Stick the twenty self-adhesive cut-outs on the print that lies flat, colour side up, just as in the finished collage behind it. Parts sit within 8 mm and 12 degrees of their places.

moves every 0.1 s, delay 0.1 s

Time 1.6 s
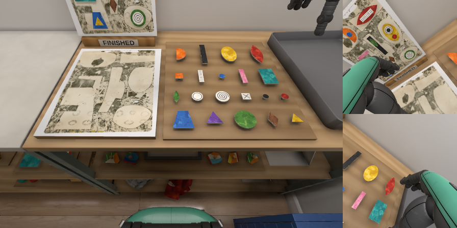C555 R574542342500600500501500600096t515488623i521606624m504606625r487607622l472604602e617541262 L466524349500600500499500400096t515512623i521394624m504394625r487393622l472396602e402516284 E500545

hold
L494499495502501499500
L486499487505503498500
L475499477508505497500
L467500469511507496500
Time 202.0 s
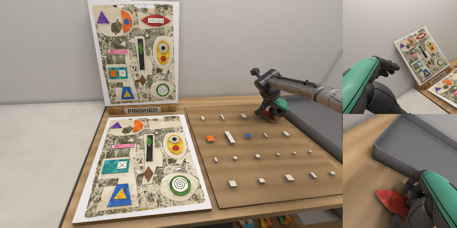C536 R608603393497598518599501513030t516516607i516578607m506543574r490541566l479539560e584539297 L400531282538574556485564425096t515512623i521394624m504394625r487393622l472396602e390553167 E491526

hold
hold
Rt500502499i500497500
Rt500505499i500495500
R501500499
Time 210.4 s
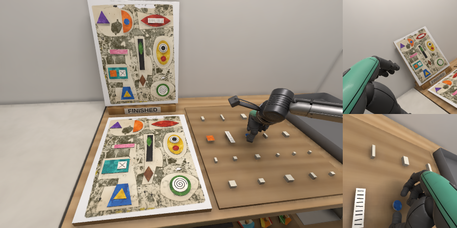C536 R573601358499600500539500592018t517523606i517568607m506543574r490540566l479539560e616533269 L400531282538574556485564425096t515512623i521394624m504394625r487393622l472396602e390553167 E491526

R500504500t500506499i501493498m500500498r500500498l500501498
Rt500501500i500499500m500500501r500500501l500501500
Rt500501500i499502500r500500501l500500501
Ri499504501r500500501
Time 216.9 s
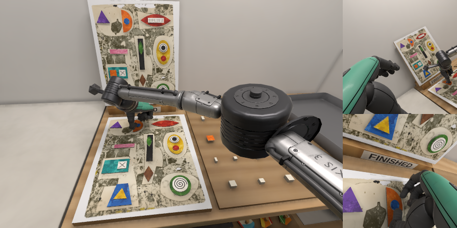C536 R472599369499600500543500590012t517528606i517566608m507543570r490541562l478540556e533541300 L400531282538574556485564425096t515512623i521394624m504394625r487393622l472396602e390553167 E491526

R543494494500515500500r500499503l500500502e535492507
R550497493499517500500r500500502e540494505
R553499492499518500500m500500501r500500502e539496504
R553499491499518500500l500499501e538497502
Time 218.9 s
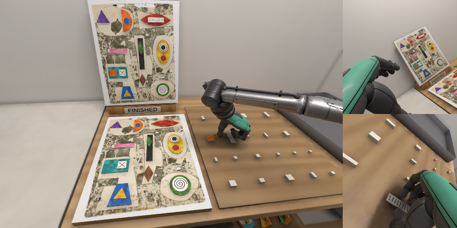C536 R556603355498600501599502512012t517528606i517566608m507543574r490540566l479539560e591539294 L400531282538574556485564425096t515512623i521394624m504394625r487393622l472396602e390553167 E491526

hold
hold
Rt500503500i500497500
R500499500t500505500i500495500
Ri501495500
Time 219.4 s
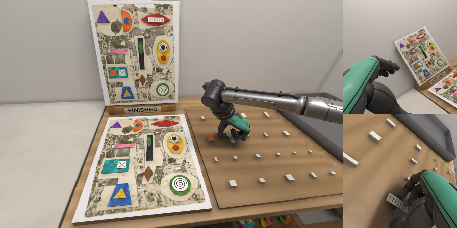C536 R556603355498600501599502512011t517528607i517565608m507543574r490540566l479539560e591539294 L400531282538574556485564425096t515512623i521394624m504394625r487393622l472396602e390553167 E491526

Rt500503500i501495500
Ri501495500
Rt500502500i500495500
Rt500499500i500499500
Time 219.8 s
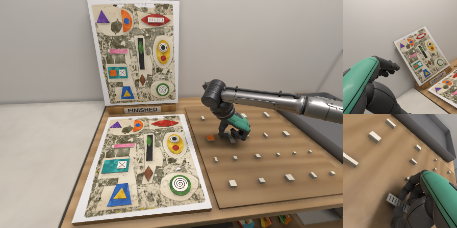C536 R556603355498600501599502512003t517533607i519559608m507543574r490540566l479539560e591539294 L400531282538574556485564425096t515512623i521394624m504394625r487393622l472396602e390553167 E491526

Rt500500498i500498498m500500499r500500498l500500498
Rm500500497r500500497
R500499500t500502499i500496499r500500497l500500497
R500496500m500500497r500500497
R498490501500497500500m500500498r500501498l500500498
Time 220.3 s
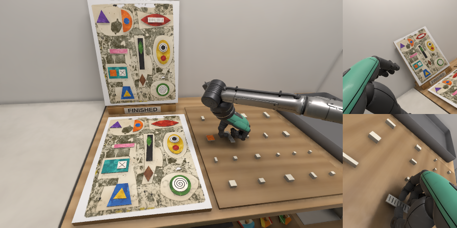C536 R556603355498600501599502512004t517532606i518558608m507543571r490540564l479539558e591539294 L400531282538574556485564425096t515512623i521394624m504394625r487393622l472396602e390553167 E491526

R494486502500494500500i501497498m500501498
R487487504500488500500r500501499l500501499
R479491506500483500500
R474495507500481499500
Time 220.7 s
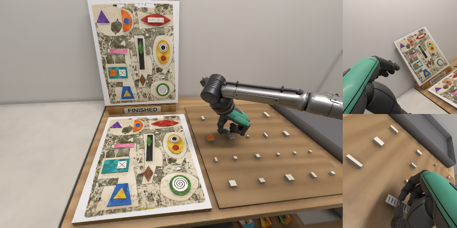C536 R553598356498600501598502522003t517533607i519558608m507544569r490541561l479540556e591537294 L400531282538574556485564425096t515512623i521394624m504394625r487393622l472396602e390553167 E491526

R473497508500481500500e490495505
R473499508500481500500e491495504
R473499508500481500500e491496504
R474500508500481500500
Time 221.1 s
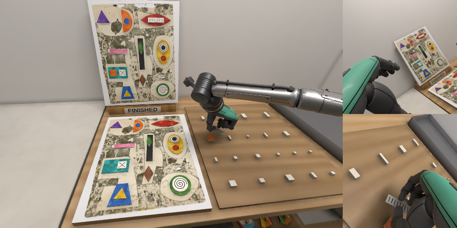C536 R542597360499600500588501548003t517533607i519558608m507544569r490541561l479540555e587535296 L400531282538574556485564425096t515512623i521394624m504394625r487393622l472396602e390553167 E491526

R474500508500481500500
R474500508500481500500
R474500508501481500500
R474500508501481501500
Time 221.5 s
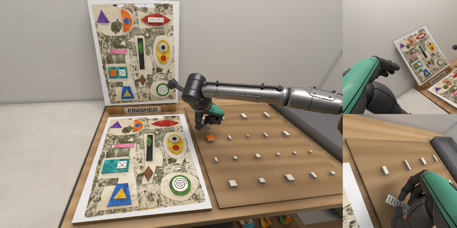C536 R532597363499600500574501568003t517533607i519558608m507544569r490541561l479540555e583535297 L400531282538574556485564425096t515512623i521394624m504394625r487393622l472396602e390553167 E491526

R474500508500480501500
R474500507500480500500e491497503
R473499507500481500500
R473499508500481501500
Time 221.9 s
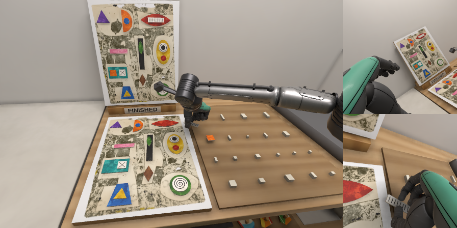C536 R520597367499600500548501588004t517533607i519558608m507544569r490541561l479540555e579535299 L400531282538574556485564425096t515512623i521394624m504394625r487393622l472396602e390553167 E491526

R474501508500481501500
R474501508501481501500
R474501508501481501500
R474503508500481500500
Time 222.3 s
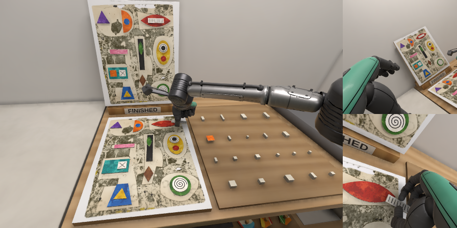C536 R508597370499600500522501598004t517533607i519558608m507544569r490541561l479540555e575536300 L400531282538574556485564425096t515512623i521394624m504394625r487393622l472396602e390553167 E491526

R475506507500482500500
R481510505501484501500e493505502
R488512504501487501500e496504501
R494510502500493500500
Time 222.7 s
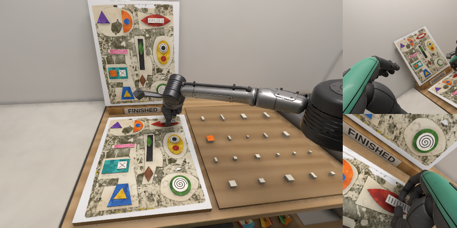C536 R498600373499600500496500600004t517533607i519558608m507544569r490541561l479540555e571538302 L400531282538574556485564425096t515512623i521394624m504394625r487393622l472396602e391553167 E491526

R498506500
hold
hold
R501501500
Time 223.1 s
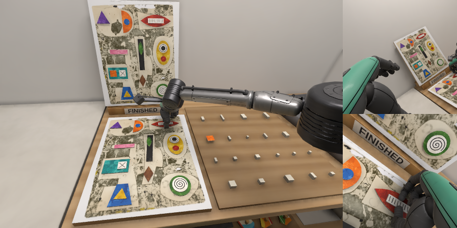C536 R496603374499600500489500599003t517533607i519559608m507544569r490541561l479540555e569539302 L400532282538574556485564425096t515512623i521394624m504394625r487393622l472396602e390553167 E491526

hold
Rt501501499i500498499
Rt500501500i500499500
Rt500499500i500501500
Rt500498500
Rt500497500i500503500
R500500500t500497500i500504500
Rt500495500i499509501m500500501r500500501l500500501
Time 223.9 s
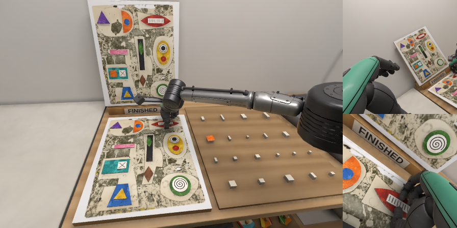C536 R497603374499600500490500599006t518531606i519560607m507544569r490541561l479540555e570539302 L400532282538574556485564425096t515512623i521394624m504394625r487393622l472396602e390553167 E491526

Rt499492500i498513500m500500503r500500502l500500502
Rt499495500i497512500m500500504r500499503
Ri498509500m500500504r500499503l500500502
Ri499504500
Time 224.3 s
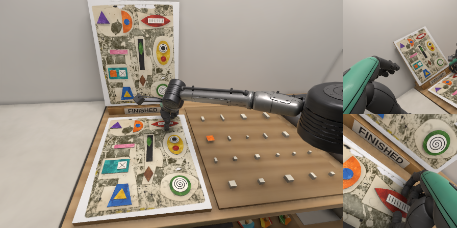C536 R497603374499600500490500599020t517523606i517573607m507544572r491540564l478540557e570539302 L400532282538574556485564425096t515512623i521394624m504394625r487393622l472396602e390553167 E491526

R500499500i500498500r500500502
R500497499i500496500l501499502
R502491499
R506486497i500498500l500499501
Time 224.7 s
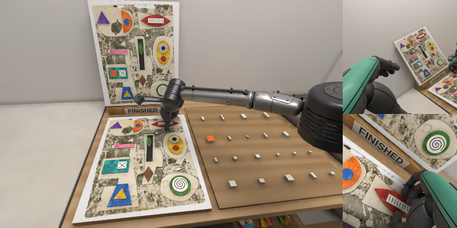C536 R497602374499600500490500599020t517523606i517572607m507544574r491540566l479540559e570539302 L400532282538574556485564425096t515512623i521394624m504394625r487393622l472396602e390553167 E491526

R519486491500499500500
R531489484
R543494480e546494483
R549498477e549495478
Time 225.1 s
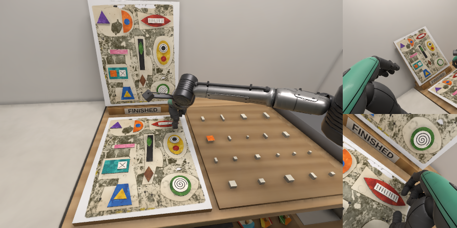C536 R506597369499600500489500599019t516524606i517571607m507544574r491540566l478539560e579537299 L400532282538574556485564425096t515512623i521394624m504394625r487393622l472396602e391553167 E491526

R551500475e550499473
R550501475499499500500e548500469
R547503477e541501469
R541506480e533502471
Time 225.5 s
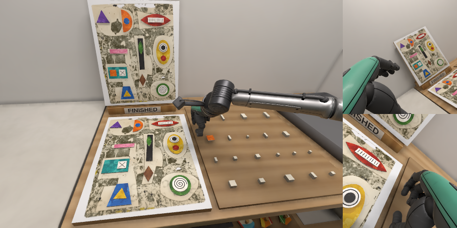C536 R527597359499600500488499599019t516524606i517571607m507544574r491540566l478539560e599536288 L400531282538574556485564425096t515512623i521394624m504394625r487393622l472396602e390553167 E491526

R528510485500499500500
R516514491
R507512497
R502507500
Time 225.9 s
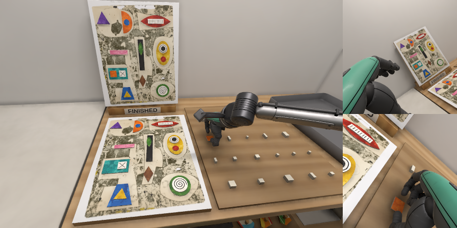C536 R537601354499600501487499599019t516524606i517571607m507544574r491540566l478539560e609538279 L400532282538574556485564425096t515512623i521394624m504394625r487393622l472396602e390553167 E491526

hold
hold
hold
hold
R500500500t500501500i500497500
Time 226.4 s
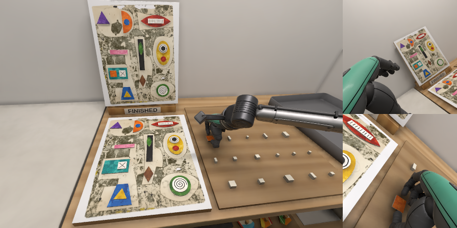C536 R538603354499600500487499599019t516524606i517571607m507544574r491540566l478539560e609538279 L400532282538574556485564425096t515512623i521394624m504394625r487393622l472396602e390553167 E491526

Rt501504500i501495500
R499500500
Rt501503500i501495500
Rt500502500i500495500
Rt500502500i500495500
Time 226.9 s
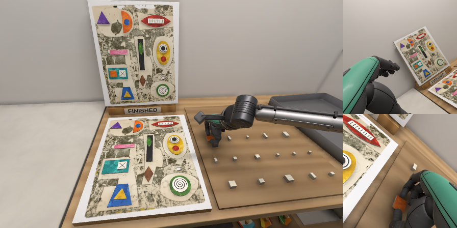C536 R537603354499600500487499599012t517527606i518566607m507544574r491540566l478539560e609538279 L400532282538574556485564425096t515512623i521394624m504394625r487393622l472396602e390553167 E491526

Rt500499500i500499500
Rt500500499i500498499m500500498r499500498l501500498
Rm500500497r500500497
R501499499t500502499i500497499m500500497r500500497l501500497
R500496499m500500497r500500497
R498491499r500501498l500501498
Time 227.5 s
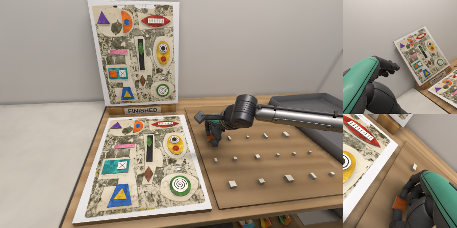C536 R537603354499600500487499599011t517528606i518564608m507544571r490540563l479539558e609538279 L400532282538574556485564425096t515512623i521394624m504394625r487393622l472396602e390553167 E491526

R494487498m500500498
R483488493r500501499
R471491488l500500499
R460495485e480495519
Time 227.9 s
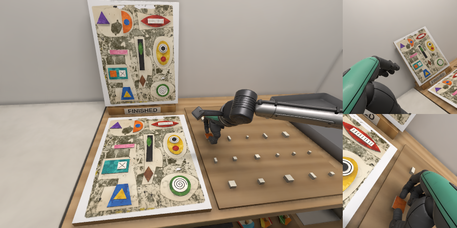C536 R534599352499600500487499599011t518528607i518564608m507544569r490541561l479540556e608537280 L400532282538574556485564425096t515512623i521394624m504394625r487393622l472396602e390553167 E491526

R454498482e474494523
R451499481
R451499481499501500500
R451499481
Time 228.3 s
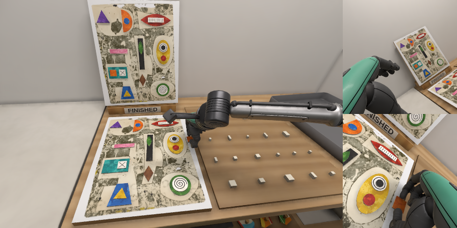C536 R516597345499600500487500599011t518528607i518564608m507544568r490541561l479540555e598535289 L400531282538574556485564425096t515512623i521394624m504394625r487393622l472396602e390553167 E491526

R451500481e461498521
R451500480e459497519
R452499481e457498516
R452499481e455501514
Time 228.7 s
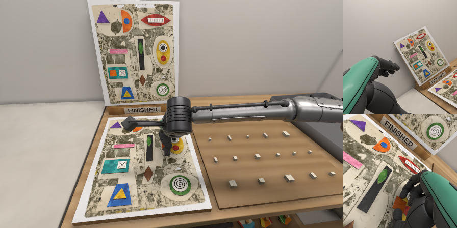C536 R495597337499600499488501599011t518528607i518564608m507544568r490541561l479540555e582535298 L400531282538574556485564425096t515512623i521394624m504394625r487393622l472396602e390553167 E491526

R451499481501500500500e453501511
R451501480e452503508
R452500481e453502504
R457504482e457505502
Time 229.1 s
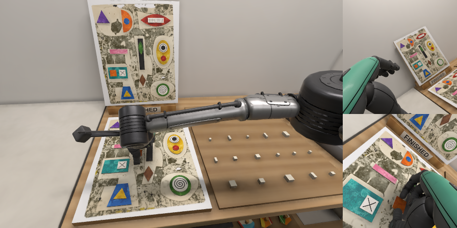C536 R474597329499600500488500599011t518528607i518564608m507544568r490541561l479540555e562535303 L400531282538574556485564425096t515512623i521394624m504394625r487393622l472396602e390553167 E491526

R463506485e461506499
R475510490
R486511495500501501500
R495512497
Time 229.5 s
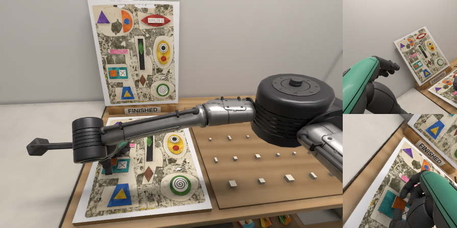C536 R459600323500600500488500599011t518528607i518564608m507544568r490541561l479540555e547538303 L400531282538574556485564425096t515512623i521394624m504394625r487393622l472396602e391553167 E491526

R499506499
R500503500
hold
hold
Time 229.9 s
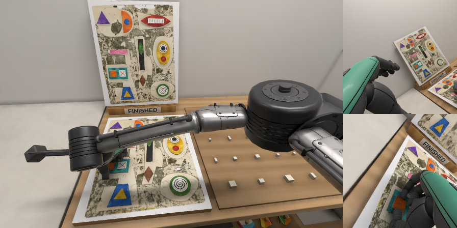C536 R457603322499600500489500599011t518528607i518564608m507544568r490541561l479540555e545540303 L400532282538574556485564425096t515512623i521394624m504394625r487393622l472396602e390553167 E491526

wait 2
Rt500501500i500499500
R501500500t500499500i500501500
Rt500498500
Rt500497500i500502500
R500500500t500497500i500503500
Rt499495500i499508500m500500501r500500501l500500501
Rt499493501i498512500m500500503r500500502l500500502
